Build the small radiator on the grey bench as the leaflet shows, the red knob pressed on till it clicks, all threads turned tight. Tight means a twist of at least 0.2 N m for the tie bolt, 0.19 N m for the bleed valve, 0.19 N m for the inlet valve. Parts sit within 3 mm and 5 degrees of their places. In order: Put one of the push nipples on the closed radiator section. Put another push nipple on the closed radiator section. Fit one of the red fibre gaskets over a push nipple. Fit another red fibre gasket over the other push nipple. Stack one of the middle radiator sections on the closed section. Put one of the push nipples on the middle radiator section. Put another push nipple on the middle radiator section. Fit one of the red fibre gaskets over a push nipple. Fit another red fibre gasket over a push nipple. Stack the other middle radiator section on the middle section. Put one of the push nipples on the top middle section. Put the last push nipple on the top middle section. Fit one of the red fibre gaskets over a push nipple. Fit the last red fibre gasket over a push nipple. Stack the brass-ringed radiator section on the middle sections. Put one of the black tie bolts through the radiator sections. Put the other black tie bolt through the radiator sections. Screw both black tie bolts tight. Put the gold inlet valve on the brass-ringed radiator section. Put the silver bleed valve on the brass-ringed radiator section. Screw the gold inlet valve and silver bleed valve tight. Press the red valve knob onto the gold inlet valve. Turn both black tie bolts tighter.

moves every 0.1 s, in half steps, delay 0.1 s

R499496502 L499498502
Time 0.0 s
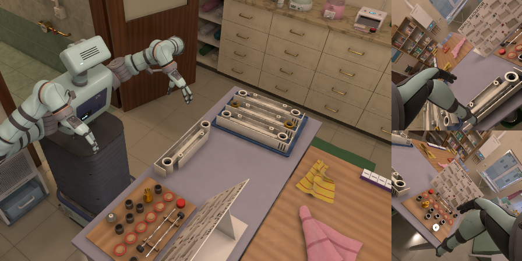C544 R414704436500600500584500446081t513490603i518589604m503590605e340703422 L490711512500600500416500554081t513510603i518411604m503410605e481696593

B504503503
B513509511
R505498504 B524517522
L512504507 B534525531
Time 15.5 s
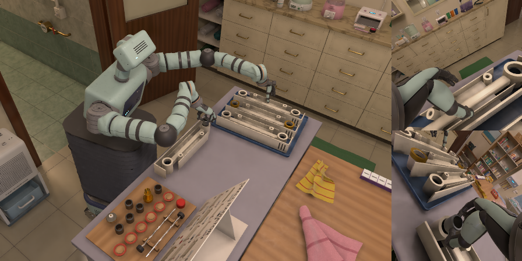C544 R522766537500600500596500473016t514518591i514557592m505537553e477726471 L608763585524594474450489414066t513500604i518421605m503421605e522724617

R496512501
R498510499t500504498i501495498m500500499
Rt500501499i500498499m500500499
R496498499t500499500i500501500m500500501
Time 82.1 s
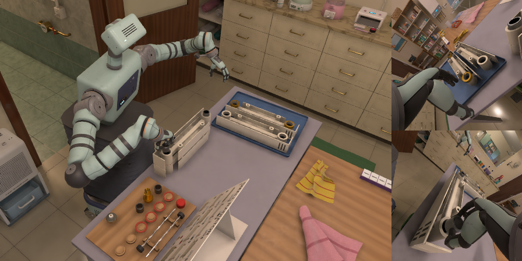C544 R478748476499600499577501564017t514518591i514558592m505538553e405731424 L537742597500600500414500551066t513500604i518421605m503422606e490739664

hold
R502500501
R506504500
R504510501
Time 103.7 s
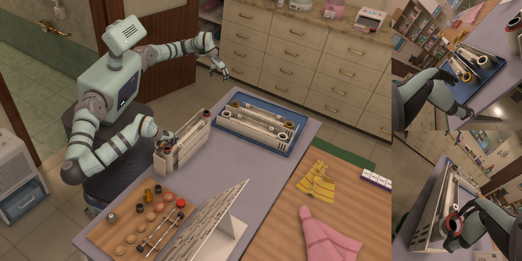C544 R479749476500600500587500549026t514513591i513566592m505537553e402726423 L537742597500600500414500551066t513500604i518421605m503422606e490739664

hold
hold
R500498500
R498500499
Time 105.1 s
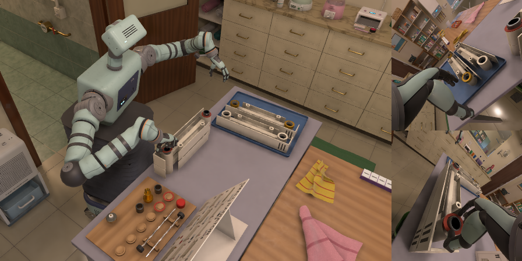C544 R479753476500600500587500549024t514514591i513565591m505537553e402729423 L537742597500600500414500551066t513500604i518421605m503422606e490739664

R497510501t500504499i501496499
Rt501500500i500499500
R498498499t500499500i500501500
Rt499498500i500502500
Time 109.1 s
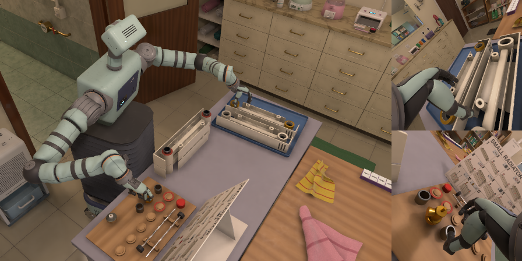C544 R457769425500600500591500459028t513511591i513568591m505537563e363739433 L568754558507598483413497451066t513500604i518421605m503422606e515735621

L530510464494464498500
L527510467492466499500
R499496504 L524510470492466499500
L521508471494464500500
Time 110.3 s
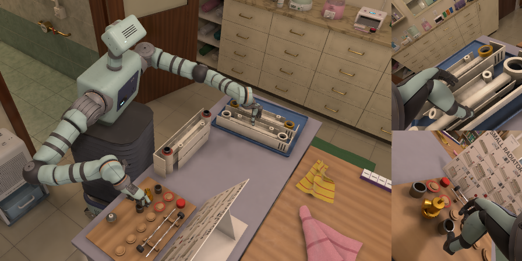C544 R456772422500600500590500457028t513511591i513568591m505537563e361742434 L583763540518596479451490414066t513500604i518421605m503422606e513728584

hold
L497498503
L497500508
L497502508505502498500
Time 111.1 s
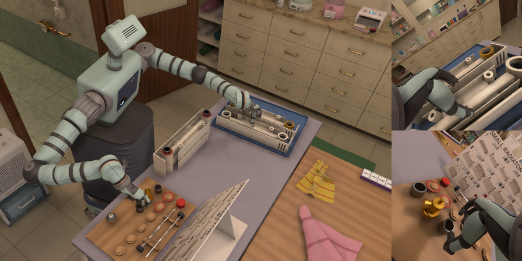C544 R456772422500600500590500457028t513511591i513568591m505537563e361742434 L583764541524597491450505414066t513500604i518421605m503422606e513729582

L494510500522500487500
L495510502516500491500
L495508502
L496506501
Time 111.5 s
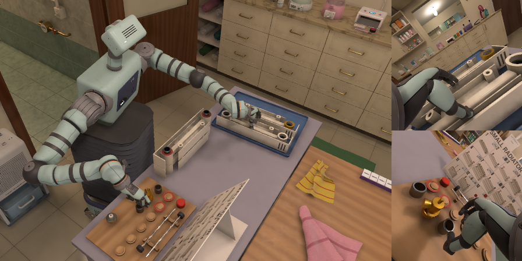C544 R456772422500600500590500457028t513511591i513568591m505537563e361742434 L583767540532595505451521416066t513500604i518421605m503422606e510731577

L492502497
L491502495497500503500
L494504494490500505500t499503500
L495508496482500508500
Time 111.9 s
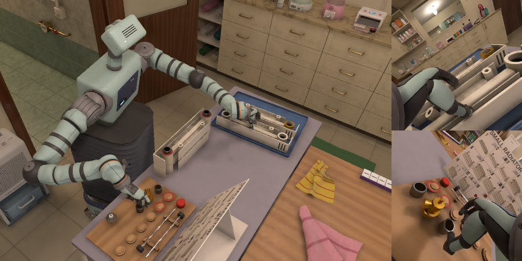C544 R456772422500600500590500457028t513511591i513568591m505537563e361742434 L582768539531595503451519415062t514496605i518421605m503422606e510731576

L497512503476500513500t499506500
L498518506475500516500t498506499
L500520506476500515500t498506499
L500518506481500510500
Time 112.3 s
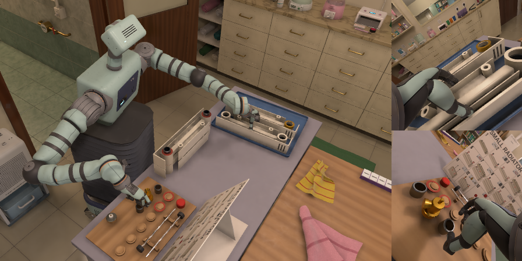C544 R456772422500600500590500457028t513511591i513568591m505537563e361742434 L582771539521597486450499413066t513499605i518421605m503422606e511732580

L499510504489500507500t498504499
L497502503495500502500
L495500502
Lt498503500
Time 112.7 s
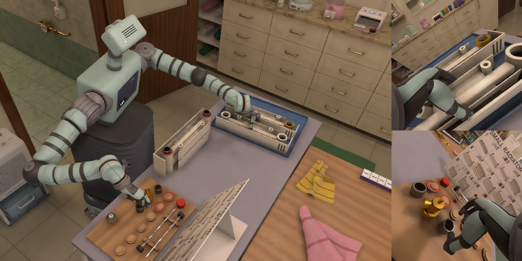C544 R456772422500600500590500457028t513511591i513568591m505537563e361742434 L582773539517596479451490414067t513501604i518421605m503422606e512733583

hold
Lt499500500i500505500m500505500
Lt499501500i500511500m500511500
Li500511500m500512500
Li500511500
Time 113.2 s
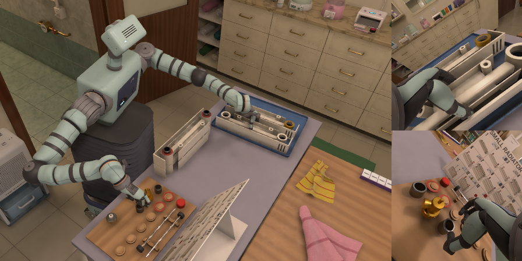C544 R456772422500600500590500457028t513511591i513568591m505537563e361742434 L582773539517596479451490414061t513501605i518427605m503427606e512733583

Lt500482500i500506500m500503499
Lt501462496i500515498m500506498
Lt503448489i499524495m500511496
Lt503452490i499526495m500514497
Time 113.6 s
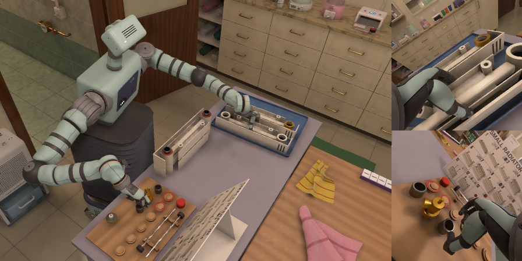C544 R455772422500600500590500457028t513511591i513568591m505537563e361742434 L582773538518596479450490414058t513499605i518429606m503428605e512733583

Lt503454489i499530493m500518496
hold
hold
L499498504
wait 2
L499490504
L499482504
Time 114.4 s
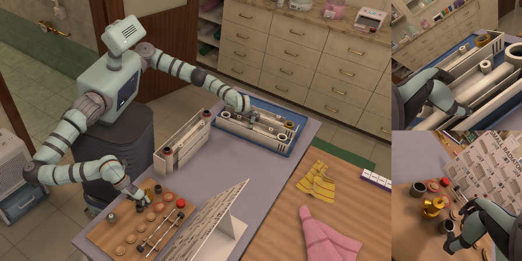C544 R456772422500600500590500457028t513511591i513568591m505537563e361742434 L582773539518596479450491414057t513498605i517428605m503428605e512733583

L497466503
L495450502
L492434504
L490424503498504499500
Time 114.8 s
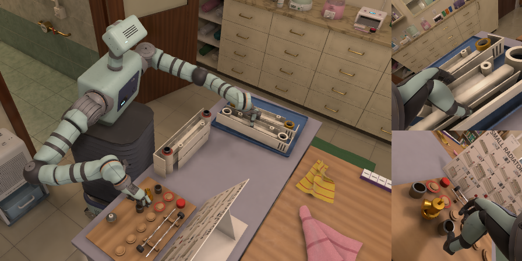C544 R456772422500600500590500457028t513511591i513568591m505537563e361742434 L583768539517596479450490414057t512497605i517428605m503427605e513731583

L478422496497516501500e507474515
L462422488499526502500e508482524
L449430483500530500500e508492524
L441442481500530500500e505500521
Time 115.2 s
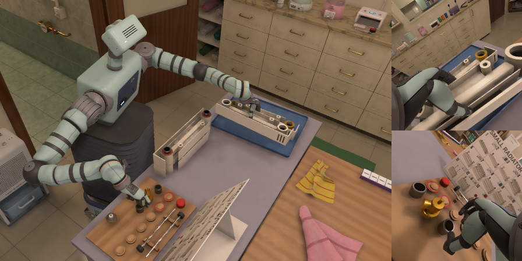C544 R456772422500600500590500457028t513511591i513568591m505537563e361742434 L578752537515596477441490420057t512497605i517428605m503427605e514726587

L441452481499532502500e502500518
L444460480499534502500e503498516
L440462478499534502500e505484521
L436462477499534502500t505454489e506468524
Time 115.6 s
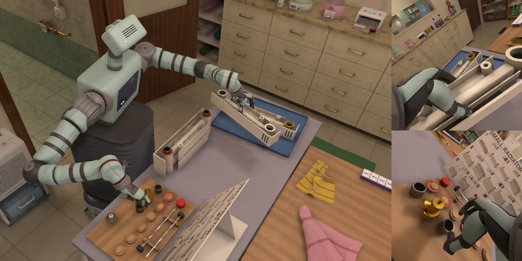C544 R456772422500600500590500457028t513511591i513568591m505537563e361742434 L566742532509596474423491437057t512497605i517428605m503427605e516726592

L433460474499536502500e505456521
L429460474499536502500e504450518
L427458473499534502500e502450513
L427458472499534502500e499460504
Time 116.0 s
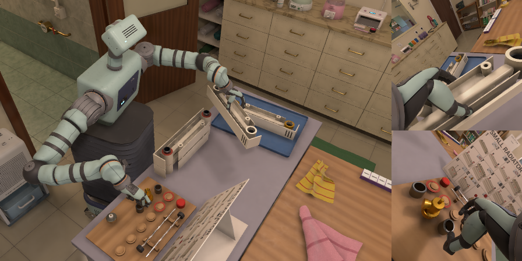C544 R456772422500600500590500457028t513511591i513568591m505537563e361742434 L552736526502596473409491459057t513497605i517428605m503427605e517718597

L429460472499536502500e498476495
L429458472499536502500
L429458472499534502500
L429460472499534502500
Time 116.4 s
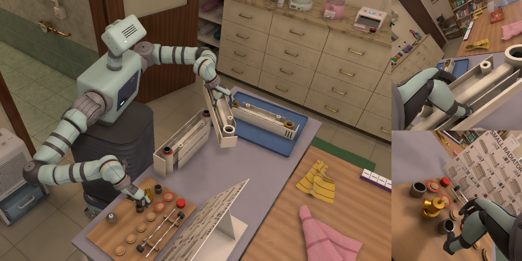C544 R456772422500600500590500457028t513511591i513568591m505537563e361742434 L536728519495596474402491485057t513497605i517428605m503427605e517711597

L433464474499536502500
L439470476499534502500
L446476478499534502500e496516475
L449484482499536502500e498526476
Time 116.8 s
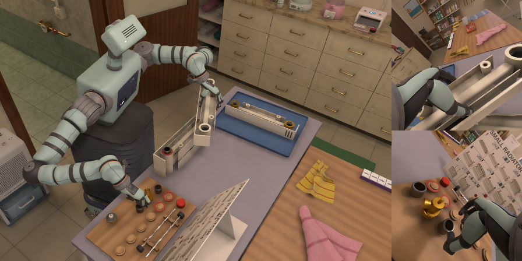C544 R456772422500600500590500457028t513511591i513568591m505537563e361742434 L521722513488596476401491511057t513497605i517428605m503427605e516708593

L445500480499534502500
L442514477499534502500
L451532482500534500500
L464548489500532500500
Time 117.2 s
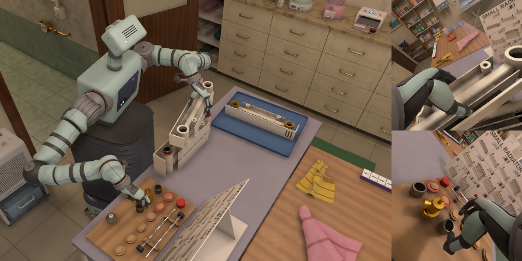C544 R456772422500600500590500457028t513511591i513568591m505537563e361742434 L509723507482596480408490537057t513497605i517428605m503427605e515714588

L471550492499526502500e492576487
L477544494499518502500
L486522497
hold
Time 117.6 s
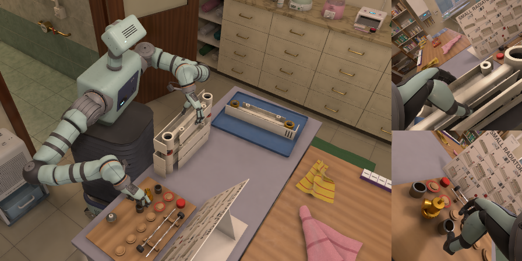C544 R456772422500600500590500457028t513511591i513568591m505537563e361742434 L502735504478596484417490555057t513497605i517428605m503427605e514729585

hold
hold
hold
hold
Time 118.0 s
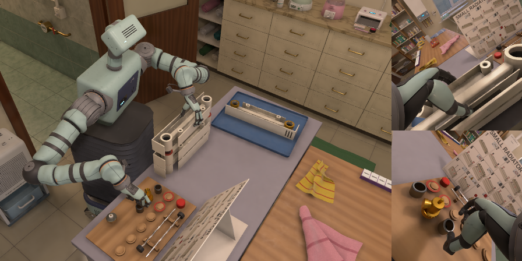C544 R456772422500600500590500457028t513511591i513568591m505537563e361742434 L502736504478596484417490556057t513497605i517428605m503427605e513729585

L500494506
L499494508
hold
hold
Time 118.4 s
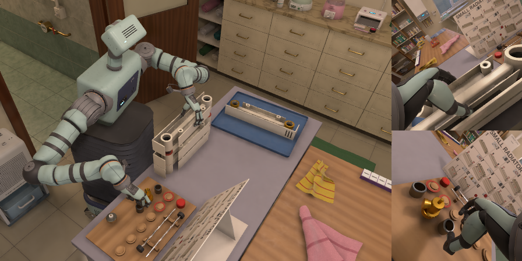C544 R456772422500600500590500457028t513511591i513568591m505537563e361742434 L502736505478596484417490555057t513497605i517428605m503427605e514730585

hold
hold
L499494502497502501500
L499496502495502502500
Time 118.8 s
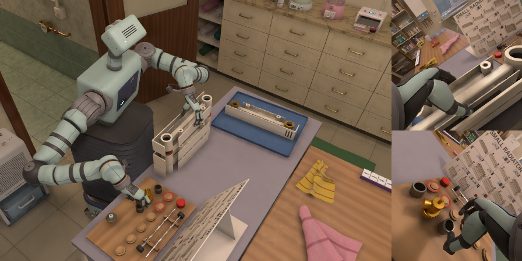C544 R456772422500600500590500457028t513511591i513568591m505537563e361742434 L502736505478596484417490555057t513497605i517428605m503427605e514730586

L499500504
L497504503
L497504503
L497504503
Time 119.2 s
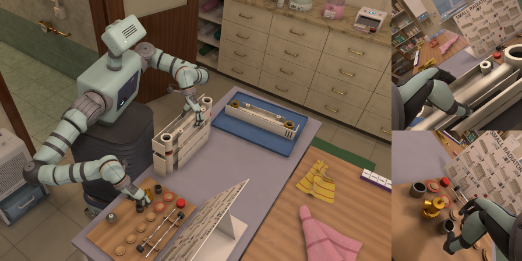C544 R456772422500600500590500457028t513511591i513568591m505537563e361742434 L502738504477596482418490556057t513497605i517428605m503427605e513733586

L499504504t503455488m501518496
L499504504
L499502504
L499502504
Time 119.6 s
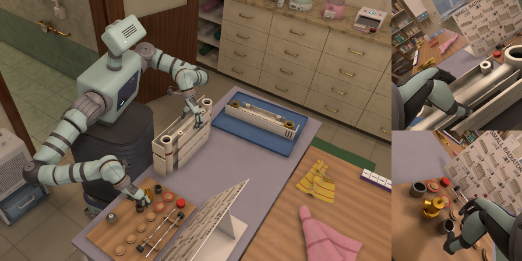C544 R456772422500600500590500457028t513511591i513568591m505537563e361742434 L502740504477596482418491556057t513497605i517428605m503427605e513735586

L499504504
L497504503
L497502503
hold
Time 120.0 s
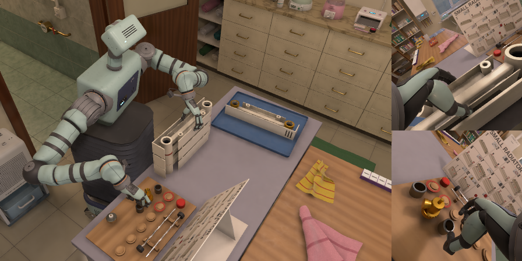C544 R456772422500600500590500457028t513511591i513568591m505537563e361742434 L502742504477596482418491556057t513497604i517428605m503427605e513737587

hold
R499512502 L499496504498500499500t502465494i500523496m501514497
R501528503e507522505 L499496502t500488500i500508500m500505500
R501526503e504526506 Lt500501500i500499500m500499500
